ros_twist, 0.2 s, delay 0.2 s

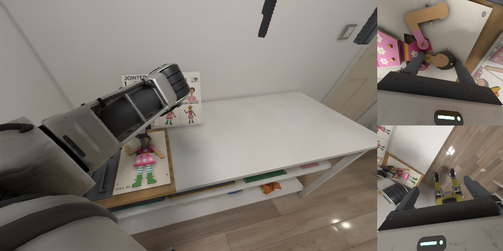R 403 4 1285, 0 0 -100, 0 -100 0, 110. L 413 461 808, 0 0 -100, 76 66 0, 76. Base. Head 29 41. Camera 114 41 1307, 66 37 -65, 49 -87 0

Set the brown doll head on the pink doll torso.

right_twist: {linear: {x: 0.000, y: 0.000, z: 0.000}, angular: {x: 0.00, y: 0.00, z: 0.00}}
right_gripper: {position: 0.110}
left_twist: {linear: {x: 0.001, y: -0.001, z: -0.003}, angular: {x: 0.00, y: 0.00, z: 0.00}}
left_gripper: {position: 0.091}
cmd_vel: {linear: {x: 0.000, y: 0.000}, angular: {z: 0.00}}
head: {pan: 0.00, tilt: 0.00}
